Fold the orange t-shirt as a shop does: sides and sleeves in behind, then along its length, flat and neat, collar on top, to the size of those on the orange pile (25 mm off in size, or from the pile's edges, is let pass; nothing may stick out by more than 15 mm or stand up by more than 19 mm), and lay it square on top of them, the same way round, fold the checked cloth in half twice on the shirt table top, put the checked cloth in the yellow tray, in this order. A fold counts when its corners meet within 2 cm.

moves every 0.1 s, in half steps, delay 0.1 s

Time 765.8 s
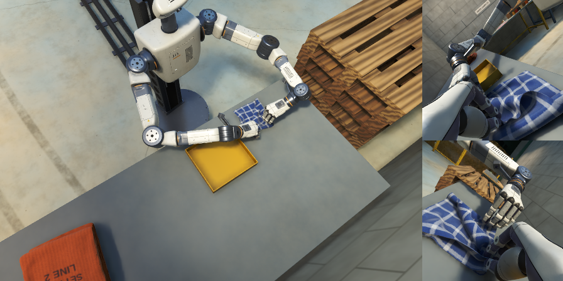C566 R559796391531594514585466541000t515540624i523552626m504544624r488547622l472549609e444768369 L577793410472595487587531539000t515460625i521451625m504453626r487453622l473451609e581759496

L497480502502504496500
L492476502504506495500
L489472504503508494500
L487470505503508494500
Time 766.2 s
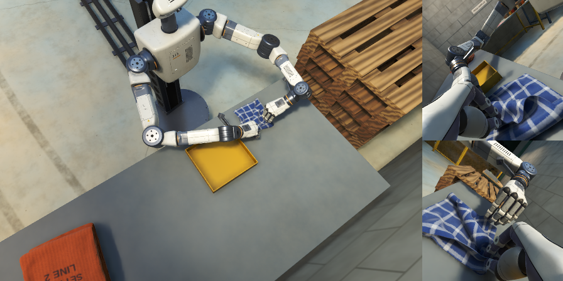C566 R559796391531594514585466541000t515540624i523552626m504544624r488547622l472549609e444768369 L576789411474596489589528537000t515460625i521451625m504453626r487453622l473451609e581757495

L483472507503508494500
L483474507503508494500
L481474507501510495500
L479476508501510495500
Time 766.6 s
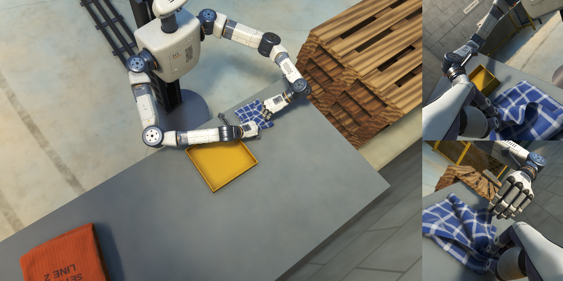C566 R559796391531594514585466541000t515540624i523552626m504544624r488547622l472549609e444768369 L573783412479597493592523533000t515460625i521451625m504453626r487453622l473451609e581753495

L476478510501510495500e504480502
L476482510503510494500
L474486511501512495500
L471490510501512495500
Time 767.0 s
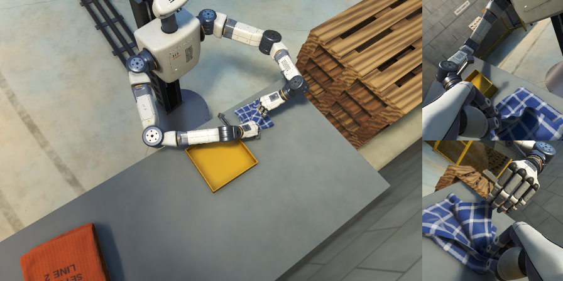C566 R559797391531594514585466541000t515540624i523552626m504544624r488547622l472549609e444768369 L569779414483598495595518526000t515460625i521451625m504453626r487453622l473451609e582750495

L470492513501512495500
L470496513501512495500
L470502513501512495500
L470506513501512495500
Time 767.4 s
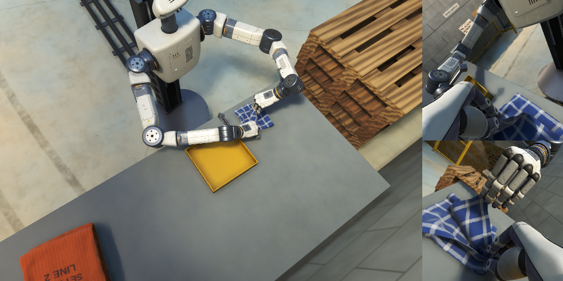C566 R559796391531594514585466541000t515540624i523552626m504544624r488547622l472549609e444768369 L563777416486599498597514518000t515459625i521452625m504453626r487453622l473451609e582749496

L472508512501512497500
L472510512501512497500
L472512512501512497500
L472516512501510497500
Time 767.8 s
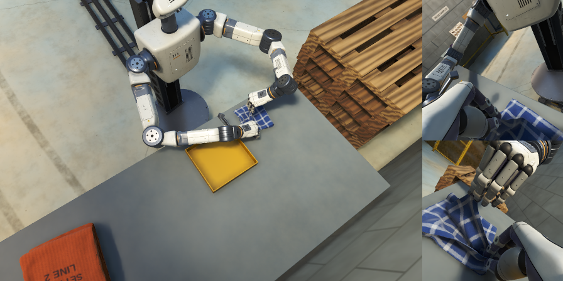C566 R559796391531594514585466541000t515540624i523552626m504544624r488547622l472549609e444768369 L557779419489599499599511510000t515459625i521452625m504453626r487453622l473451609e582750496

L476518510501510497500
L478520510501510497500
L478520510501510497500e500504500
L478522510499510498500e501504506
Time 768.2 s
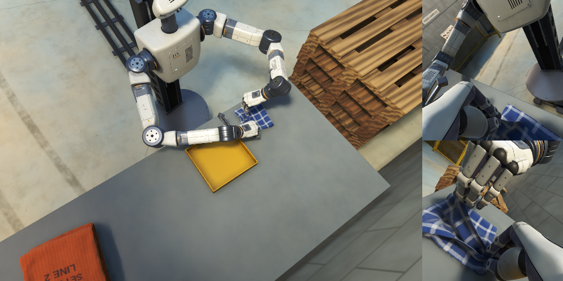C566 R559796391531594514585466541000t515540624i523552626m504544624r488547622l472549609e444768369 L552782421492600500600508502000t515459625i521452625m504453626r487453622l473451609e582751497

L479524508499510498500
L481526507500508500500
L482526506500508500500
L485524506500508500500
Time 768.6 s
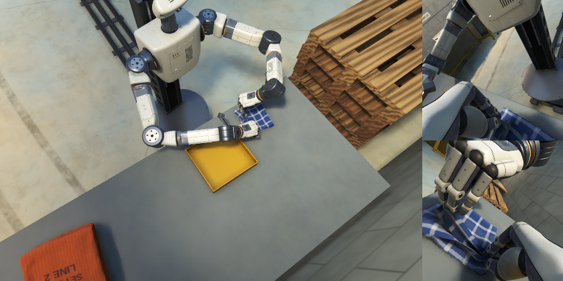C566 R559796391531594514585466541000t515540624i523552626m504544624r488547622l472549609e444768369 L548787423493600500600507496000t514459625i521452625m504453626r487453622l473451609e582753497

L488520507
L491514505500504500500
L495510503
hold
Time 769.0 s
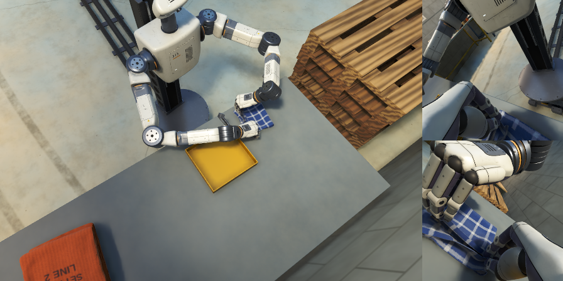C566 R559796391531594514585466541000t515541624i524552626m504544624r488547622l472549609e444768369 L546791424493600500599507492000t512459624i521453624m504452626r487453622l473451609e582755497

hold
hold
L497502499501500497500
L496502498501498495500
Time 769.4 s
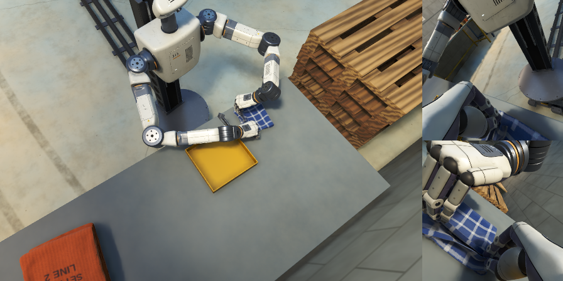C566 R559796391531594514585466541000t515541624i523551626m504544624r488547622l472549609e444768369 L545792424493600501599507491000t512457624i521455624m504452626r487453622l473451609e582756497

L492504495501496490500
L491504496501492486500
L488506495498492480500
L485506495498490478500
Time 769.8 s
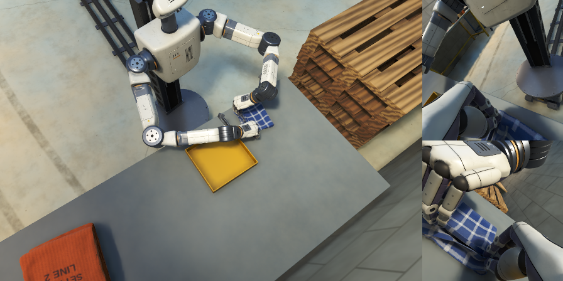C566 R559796391531594514585466541000t515541624i523551626m504544624r488547622l472549609e444768369 L544793423501600501600499495000t512457623i521455624m504452626r487453622l473451609e582755496

L484508493500488477500
L484508493499488475500
L484508493499488475500e496472486
L485510495501486474500
